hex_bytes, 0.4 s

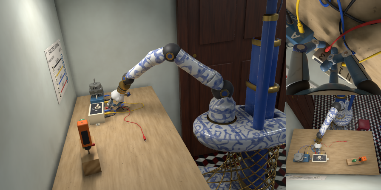R -273 636 1334, -57 81 15, 15 28 -95, 20, tips 0 -31 141, -18 -10 95, 2 2 138. Base. Camera 664, -4 39 92, 100 10 0

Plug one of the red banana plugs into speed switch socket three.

800800800800800800F2C8008D48038008008007E47E881D800800800
